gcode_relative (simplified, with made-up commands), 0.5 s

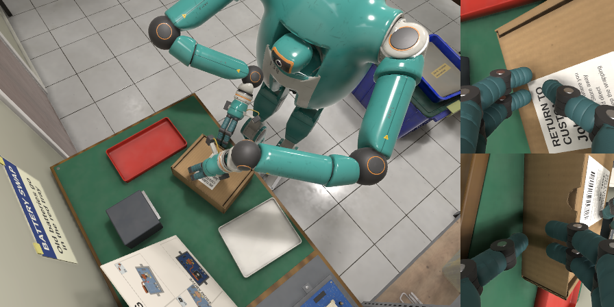R 397 -50 42, 81 16 -56, 55 11 83, 16, tips 0 -17 146, 12 15 146, -12 16 147. L 543 -31 87, 19 -50 -85, -86 33 -39, 9, tips 0 13 145, 12 -13 147, -12 -13 147. Base. Camera 782 206 911, -38 -22 -90, -61 79 6

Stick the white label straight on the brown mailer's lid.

T2 G91 G1 X-73.3 Y1.1 Z2.8 A0.0 B0.0 C0.0 S9.1
